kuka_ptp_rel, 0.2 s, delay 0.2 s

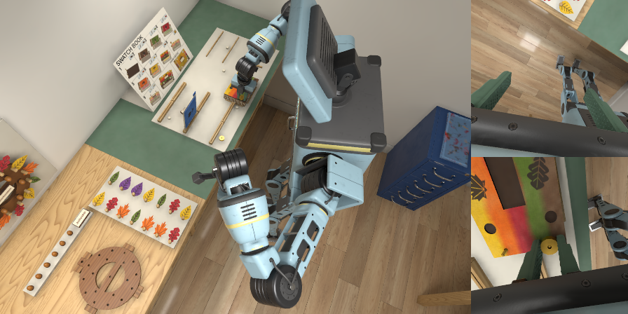R joints 82 70 -107 122 66 -66 -17, 312 -335 864, 0 0 -100, -97 26 0, 23. L joints 124 71 -81 128 118 -110 62, 282 319 1229, 0 0 -100, 0 -100 0, 110. Torso joints 513. Base. Camera 260 647 2120, 2 -46 -89, -98 -16 6

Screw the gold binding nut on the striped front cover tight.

R: PTP_REL {A1 -2.57, A2 0.16, A3 2.98, A4 -0.03, A5 -0.25, A6 -0.94, A7 23.51}
R: GRIP(0.3)
L: PTP_REL {A1 -0.03, A2 0.04, A3 -0.02, A4 -0.02, A5 -0.03, A6 0.00, A7 -0.07}
